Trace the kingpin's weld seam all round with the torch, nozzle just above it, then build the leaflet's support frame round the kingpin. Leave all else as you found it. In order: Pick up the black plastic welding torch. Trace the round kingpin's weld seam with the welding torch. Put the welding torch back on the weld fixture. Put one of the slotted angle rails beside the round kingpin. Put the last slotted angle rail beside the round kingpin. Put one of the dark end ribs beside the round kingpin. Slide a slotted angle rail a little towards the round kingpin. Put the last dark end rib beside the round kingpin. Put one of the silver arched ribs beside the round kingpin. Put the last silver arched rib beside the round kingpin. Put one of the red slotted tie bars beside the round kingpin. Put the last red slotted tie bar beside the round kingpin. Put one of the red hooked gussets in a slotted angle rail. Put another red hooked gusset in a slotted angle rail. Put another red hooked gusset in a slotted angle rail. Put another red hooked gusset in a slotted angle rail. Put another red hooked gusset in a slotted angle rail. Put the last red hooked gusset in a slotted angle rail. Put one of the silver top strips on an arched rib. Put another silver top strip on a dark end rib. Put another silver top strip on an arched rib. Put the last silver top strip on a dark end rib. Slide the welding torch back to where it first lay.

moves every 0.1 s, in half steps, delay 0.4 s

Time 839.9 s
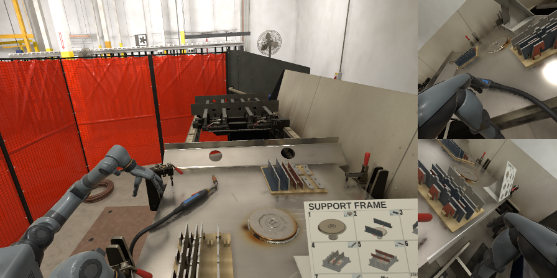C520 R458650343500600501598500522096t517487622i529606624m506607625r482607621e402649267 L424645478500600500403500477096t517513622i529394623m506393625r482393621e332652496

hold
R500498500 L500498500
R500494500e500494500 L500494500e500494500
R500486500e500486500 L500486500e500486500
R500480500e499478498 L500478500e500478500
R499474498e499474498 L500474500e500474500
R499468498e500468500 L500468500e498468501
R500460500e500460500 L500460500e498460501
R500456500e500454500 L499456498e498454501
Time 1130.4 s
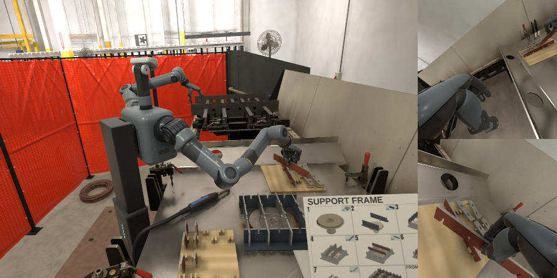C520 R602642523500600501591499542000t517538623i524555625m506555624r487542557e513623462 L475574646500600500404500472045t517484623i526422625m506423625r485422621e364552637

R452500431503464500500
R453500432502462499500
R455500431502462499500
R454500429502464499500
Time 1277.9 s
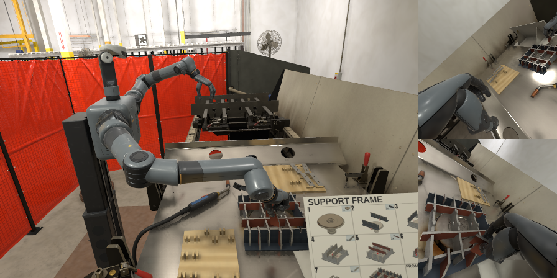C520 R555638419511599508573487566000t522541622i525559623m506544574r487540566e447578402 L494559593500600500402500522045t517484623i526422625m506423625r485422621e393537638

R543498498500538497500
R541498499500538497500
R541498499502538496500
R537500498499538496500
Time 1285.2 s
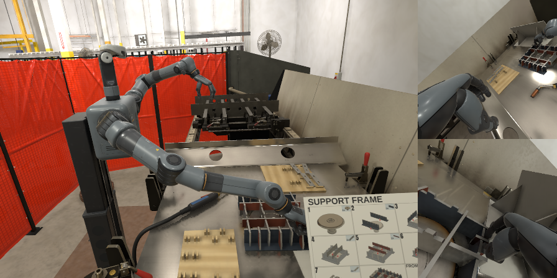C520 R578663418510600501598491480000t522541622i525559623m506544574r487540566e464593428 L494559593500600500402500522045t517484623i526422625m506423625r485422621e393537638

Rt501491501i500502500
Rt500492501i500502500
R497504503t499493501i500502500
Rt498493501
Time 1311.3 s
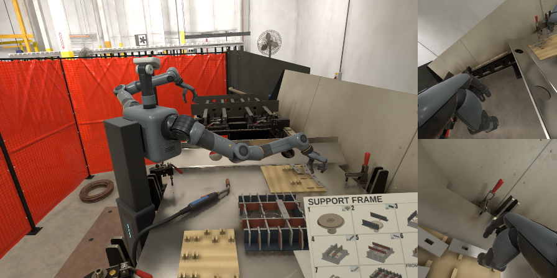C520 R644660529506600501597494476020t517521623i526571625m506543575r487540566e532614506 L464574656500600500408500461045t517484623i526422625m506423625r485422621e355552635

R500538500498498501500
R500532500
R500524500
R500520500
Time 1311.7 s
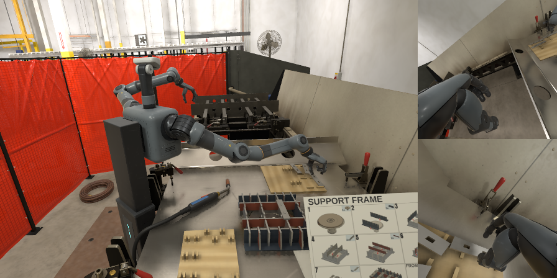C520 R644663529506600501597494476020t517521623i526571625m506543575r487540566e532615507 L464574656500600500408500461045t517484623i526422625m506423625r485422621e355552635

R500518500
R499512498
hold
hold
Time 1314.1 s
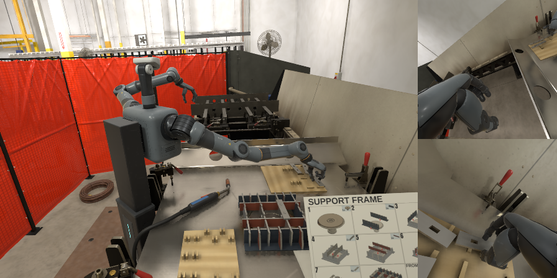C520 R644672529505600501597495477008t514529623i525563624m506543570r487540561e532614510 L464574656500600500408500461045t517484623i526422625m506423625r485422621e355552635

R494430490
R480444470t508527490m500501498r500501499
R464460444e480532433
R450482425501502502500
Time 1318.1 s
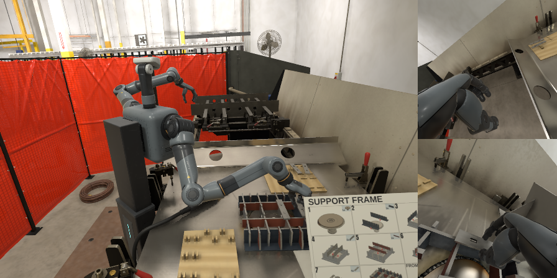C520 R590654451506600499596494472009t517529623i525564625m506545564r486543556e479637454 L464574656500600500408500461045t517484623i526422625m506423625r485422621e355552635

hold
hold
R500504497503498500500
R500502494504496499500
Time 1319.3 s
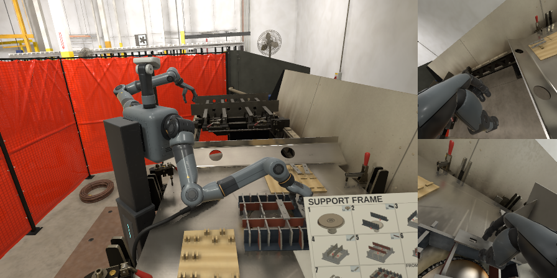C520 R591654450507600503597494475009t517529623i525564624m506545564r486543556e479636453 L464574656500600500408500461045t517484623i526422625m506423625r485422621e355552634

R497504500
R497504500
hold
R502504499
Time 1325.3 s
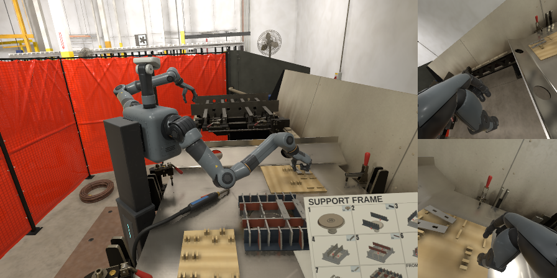C520 R616648521502597525598504480020t517521623i526571625m506544575r487540566e512634482 L464574656500600500408500461045t517484623i526422625m506423625r485422621e355552634

R531518584510498499500
R523536564
R514546541
R505544519
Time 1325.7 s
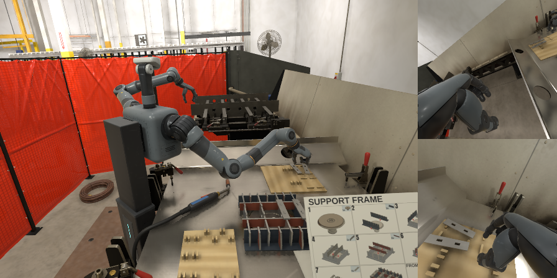C520 R624649542501595531598506481020t517521623i526571625m506544575r487540566e520630494 L464574656500600500408500461045t517484623i526422625m506423625r485422621e355552634

R500536506
hold
R500504500
hold
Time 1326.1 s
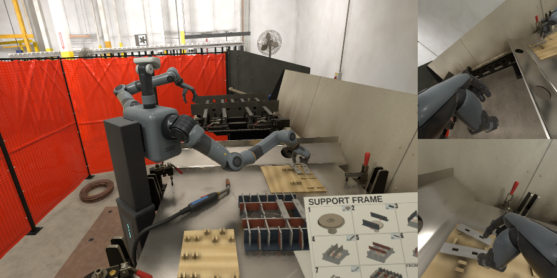C520 R629657554500594535598507482020t517521623i526571625m506544575r487540566e524626505 L464574657500600500408500461045t517484623i526422625m506423625r485422621e355552634

R500500500
R500506503
R499516508
R499528514
R499536517500502500500
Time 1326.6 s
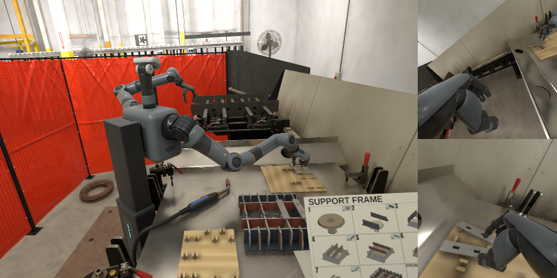C520 R629660555501594535598506482020t517521623i526571625m506544575r487540566e523626505 L464574656500600500408500461045t517484623i526422625m506423625r485422621e355552634

R497536515
R498532510
R500526503
R500522500
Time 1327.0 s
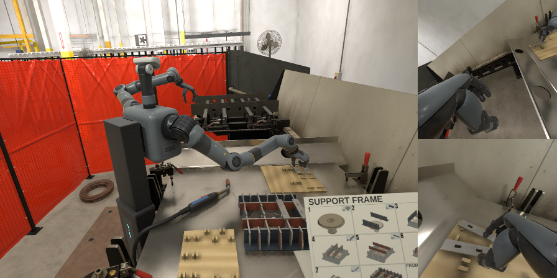C520 R628663556500594535598506482020t517521623i526571625m506544575r487540566e523626507 L464574656500600500408500461045t517484623i526422625m506423625r485422621e355552635

R499518498
hold
hold
hold
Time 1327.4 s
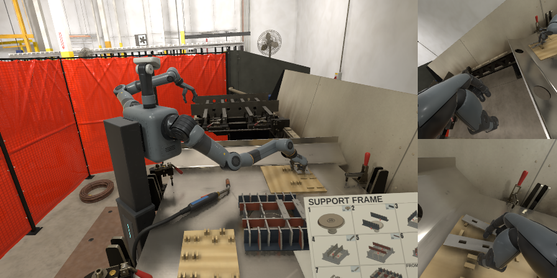C520 R628670558501594535598506481020t517521623i526571625m506544575r487540566e522627509 L464574656500600500408500461045t517484623i526422625m506423625r485422621e355552635

Ri500501500
hold
hold
Rt500504500i500497500
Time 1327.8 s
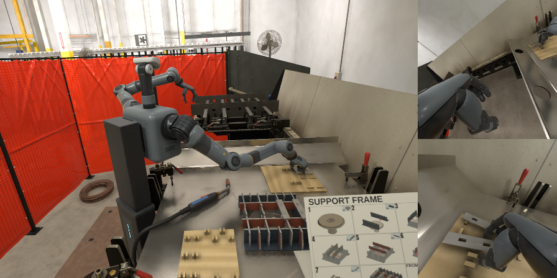C520 R628672558501594535598506481020t517521623i526571625m506544575r487540566e522627509 L464574656500600500408500461045t517484623i526422625m506423625r485422621e355552635

hold
Rt500504500
Rt500504500i500497500
Ri500497500
Rt500503500i500497500
Rt499503500i499496500
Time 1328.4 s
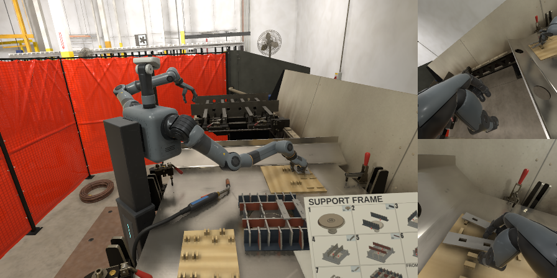C520 R628672558501594535598506481016t517524623i525569624m506544575r487540566e522627509 L464574656500600500408500461045t517484623i526422625m506423625r485422621e355552634

Ri500498500
Rt501513496i499488496m500500498r500500498
Rt502523493i498479492m500500497r500500497
Rt502520494i499482493
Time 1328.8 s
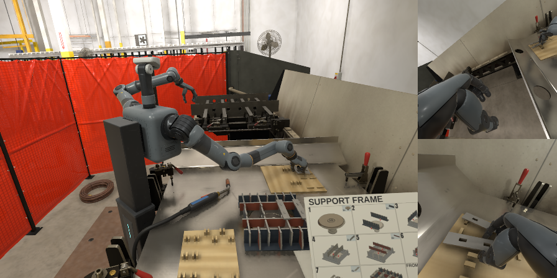C520 R628672558501594535598506481012t518526623i525566625m506544575r487540566e522627509 L464574656500600500408500461045t517484623i526422625m506423625r485422621e355552634

Rt502521493i498480492m500500497r500500497
R502498499t504523492i498477491m500500497r500500497
R502482499m500500497
R502462499t504520493i498480492m500500497r500500497
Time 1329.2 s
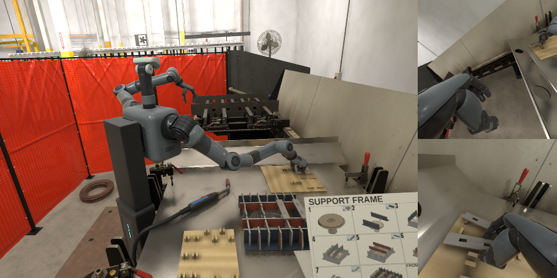C520 R628672558501594535598506481009t517529623i525564624m506544573r487540564e522627509 L464574656500600500408500461045t517484623i526422625m506423625r485422621e355552634

R501438502t505512497i499487496m500500497
R500424500t505510498i499489497m500500497r500501497
R499420498t505513496i499486495m500500497
R493426488t504517495i499483494m500500497r500501498
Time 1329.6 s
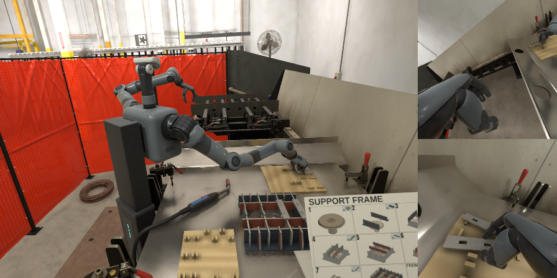C520 R628670558501594535598507481008t515529623i525564624m506544569r487540561e522627509 L464574656500600500408500461045t517484623i526422625m506423625r485422621e355552634

R475444464t504520493i499481492r500501499
R458464438500502500500t504523492i498478491m500501498r500501499
R446484420t505525491i498476490r500501499e462540433
R438496411
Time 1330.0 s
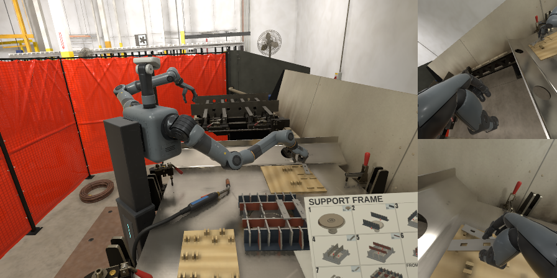C520 R628655558501594535598506481009t517528623i525564624m506544566r487541558e523625508 L464574656500600500408500461045t517484623i526422625m506423625r485422621e355552635

R437502409501502502500
R438504411
R435504411500502503500
R435504411498502501500
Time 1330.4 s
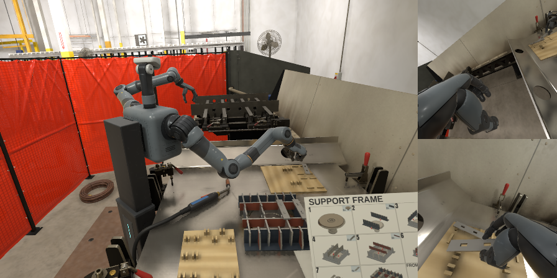C520 R619648545502594534598505480009t515529623i525564624m506545563r486542556e519631498 L464574656500600500408500461045t517484623i526422625m506423625r485422621e355552635

R437504409
R436504408501502502500
R436502408501502502500
R436502408e428506448
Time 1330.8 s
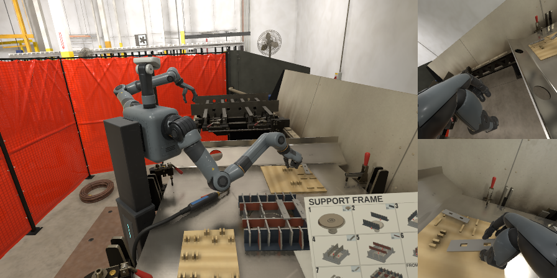C520 R605648525503594534598505478009t515529623i525564624m506545563r486542556e506639484 L464574656500600500408500461045t517484623i526422625m506423625r485422621e355552635

R437502409500502500500e426502450
R437504409t507525491
R437502409
R437502409500502503500
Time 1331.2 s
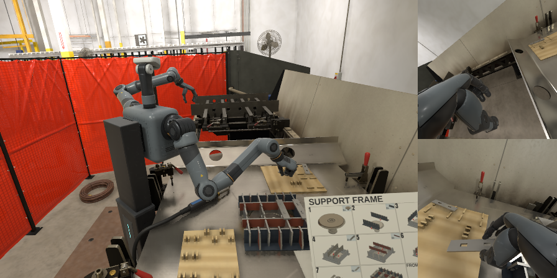C520 R592648506504594534597505477009t515529623i525564624m506545563r486542556e491643473 L464574656500600500408500461045t517484623i526422625m506423625r485422621e355552635

R435502411
R435502411500502500500
R437502409
R437502409500502500500e418462462
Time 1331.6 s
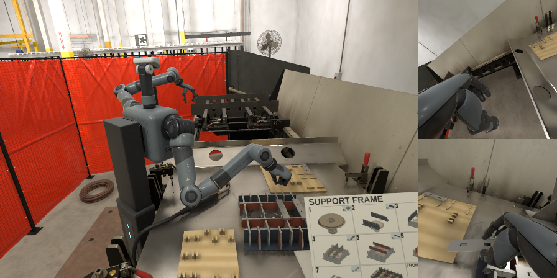C520 R579648487504594534597504476009t516529623i525564624m506545563r486542556e475643463 L464574656500600500408500461045t517484623i526422625m506423625r485422621e355552635

R437502409500504500500e410438440
R438502414e418440452
R444502424e436460480
R457506442500502500500e456478498
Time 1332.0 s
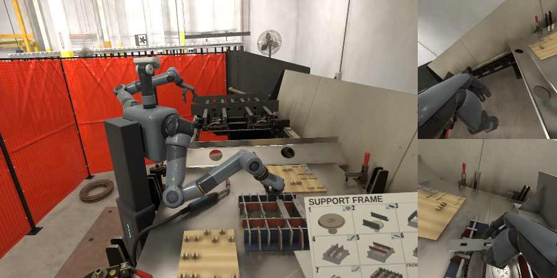C520 R565649468505594533597504475009t516529623i525564624m506545563r486542556e459640458 L464574656500600500408500461045t517484623i526422625m506423625r485422621e355552635

R475518464
R489522483
R495514494
hold
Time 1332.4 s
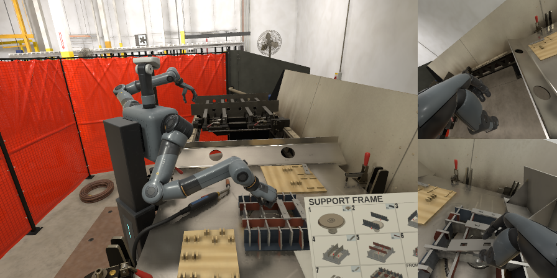C520 R553649450506594533596503474009t516529623i525564624m506545563r486542556e442629450 L464574656500600500408500461045t517484623i526422625m506423625r485422621e355552635

hold
R500500500
Rt507525491
hold
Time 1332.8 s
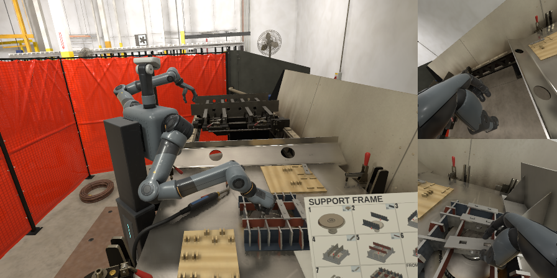C520 R551652447506594533596504473009t516529623i525564624m506545563r486542556e438628451 L464574656500600500408500461045t517484623i526422625m506423625r485422621e355552635

R501500502
hold
hold
hold
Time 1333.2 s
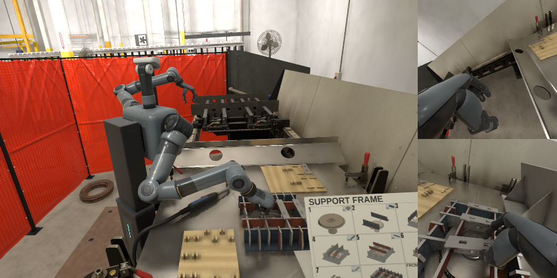C520 R550652447506594533596504473009t517529623i525564624m506545563r486542556e438628451 L464574656500600500408500461045t517484623i526422625m506423625r485422621e355552635

R502502499506500498500
R503506497509502495500
R502508496510502494500
R502508496510502494500
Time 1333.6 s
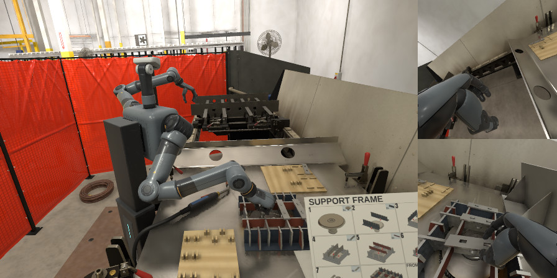C520 R551652447506594533596504473009t518529623i525564624m506545563r486542556e438628451 L464574656500600500408500461045t517484623i526422625m506423625r485422621e355552635

R503508497
R503506500503502497500
R502506499
R500506500
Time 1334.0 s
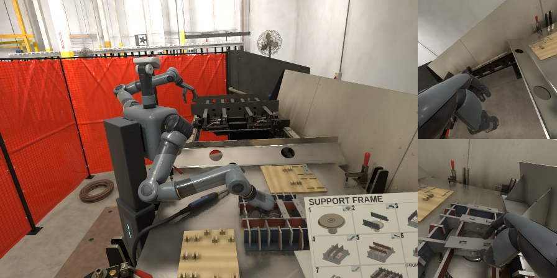C520 R551654446509592539596502473009t518529623i525564624m506545563r486542556e437629452 L464574656500600500408500461045t517484623i526422625m506423625r485422621e355552635

hold
R497506500
R497504500
R497500500
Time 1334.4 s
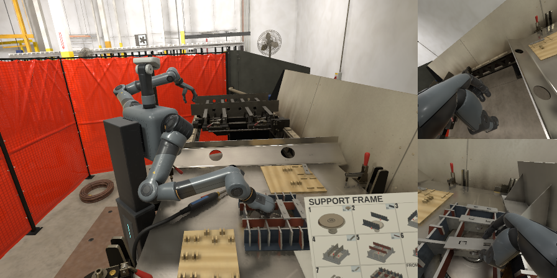C520 R551655446511591541596501472009t517529623i525564624m506545563r486543556e437630453 L464574656500600500408500461045t517484623i526422625m506423625r485422621e355552635

hold
R500500500
hold
hold
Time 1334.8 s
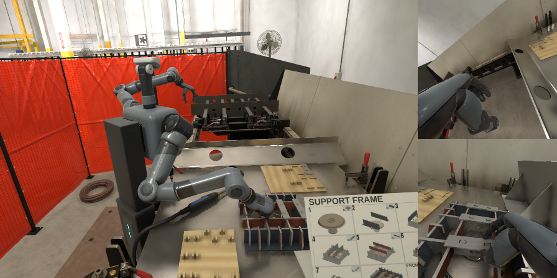C520 R551656446511591541596501472009t517529623i525564624m506545563r486542556e436630454 L464574656500600500408500461045t517484623i526422625m506423625r485422621e355552635

hold
hold
hold
hold
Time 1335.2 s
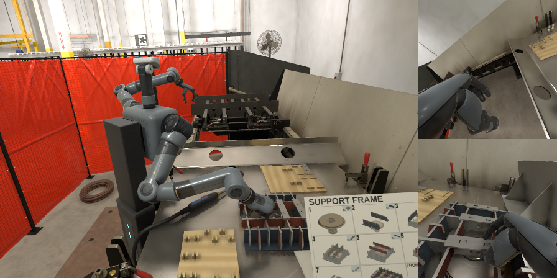C520 R551656446511591541596501472009t517529623i525564624m506545563r486542556e436630454 L464574656500600500408500461045t517484623i526422625m506423625r485422621e355552635

R502502499504498502500
R502506499505498503500
R502508499505498503500
R502506499505498503500
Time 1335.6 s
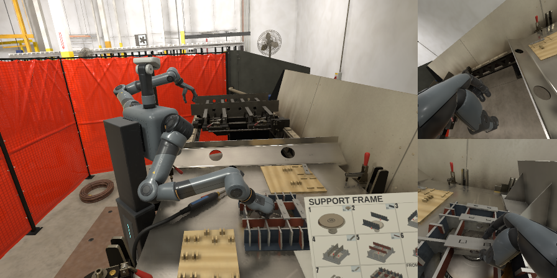C520 R551656446511591541596501472009t517529623i525564624m506545563r486542556e436630454 L464574656500600500408500461045t517484623i526422625m506423625r485422621e355552635

hold
R500502500
hold
hold
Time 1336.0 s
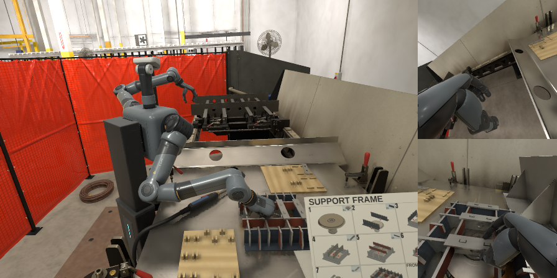C520 R551657446508589544596505473009t518529623i525564624m506545563r486542556e437630453 L464574656500600500408500461045t517484623i526422625m506423625r485422621e355552635

hold
hold
hold
hold
Rt503517495i498484494
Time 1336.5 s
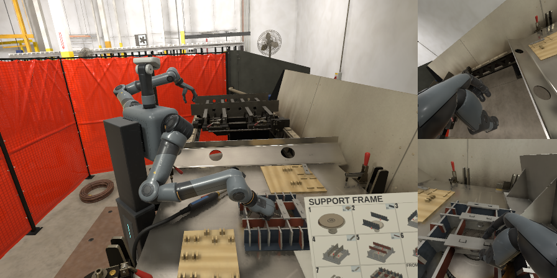C520 R551657446507589545596505474009t518529623i525564624m506545563r486542556e438630452 L464574656500600500408500461045t517484623i526422625m506423625r485422621e355552635

Rt501504499i500496499
Rt500499500i500501500
Rt500499500i500501500
Rt500498500i500502500
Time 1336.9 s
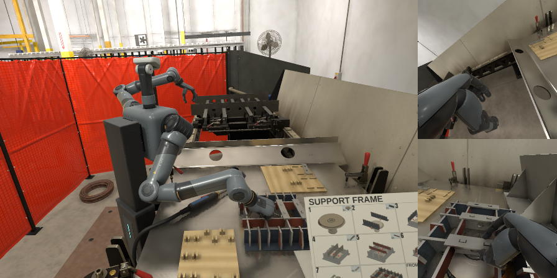C520 R551657446507589545596505474009t518529623i525564624m506545563r486542556e438630452 L464574656500600500408500461045t517484623i526422625m506423625r485422621e355552635

Rt500498500i500502500
Rt500494500i500505500m500499503r500499503
Rm500500506r500499505
R500500500m500500506r500499505
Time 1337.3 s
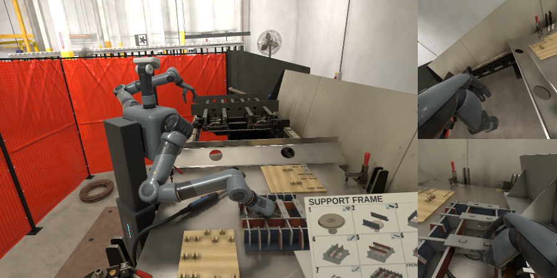C520 R551657446507589545596505474012t517527623i525566625m506545563r486542556e438630452 L464574656500600500408500461045t517484623i526422625m506423625r485422621e355552635

Rm500500506r500499506
R500496500t499500500m500500505r500499505
R500480500m500499505r500499504
R504464502
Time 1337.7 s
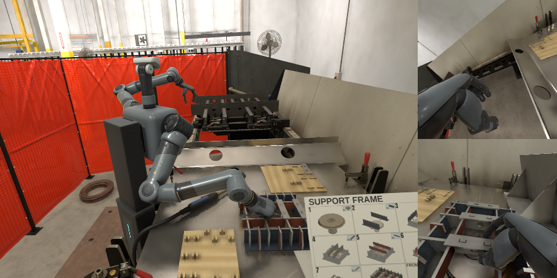C520 R551657446507589545596505474019t517522623i526570625m506544566r487542559e438630452 L464574656500600500408500461045t517484623i526422625m506423625r485422621e355552635

R514452514r500500501
R530452532502502499500r500500501
R549472558502504499500
R564492576
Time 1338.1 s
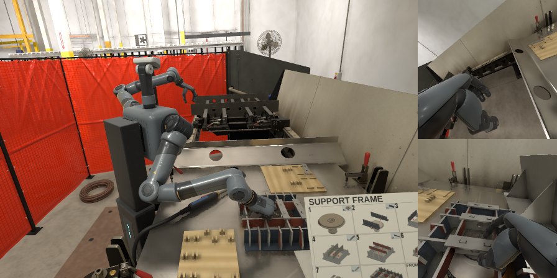C520 R551655446507589545596505474021t517521623i526571625m506544573r487540565e438629452 L464574656500600500408500461045t517484623i526422625m506423625r485422621e355552635

R572500586500504500500
R574502584
R572500586502504499500
R569500585502506499500
